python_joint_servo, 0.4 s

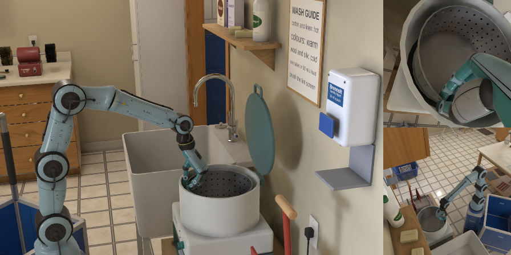R joints -53 5 5 107 -7 52 33, 562 437 347, -38 -16 -91, 83 37 -41, 0, tips 21 45 148, 24 63 148, 5 63 149, -15 61 145, -33 60 129. Camera 1565 -1029 1210, -52 78 -33, 84 55 -3
arm.servo_j([-0.933, 0.088, 0.095, 1.859, -0.128, 0.910, 0.584])
arm.gripper.move(0.000)
arm.move_thumb(0.021, 0.045, 0.148)
arm.move_index(0.024, 0.063, 0.148)
arm.move_middle(0.005, 0.063, 0.149)
arm.move_ring(-0.015, 0.061, 0.145)
arm.move_little(-0.033, 0.060, 0.129)

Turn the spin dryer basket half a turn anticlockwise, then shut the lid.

arm.servo_j([-0.782, 0.072, 0.101, 1.871, 0.043, 0.891, -0.188])
arm.move_thumb(0.018, 0.062, 0.141)
arm.move_index(0.024, 0.054, 0.145)
arm.move_middle(0.006, 0.056, 0.146)
arm.move_ring(-0.014, 0.056, 0.143)
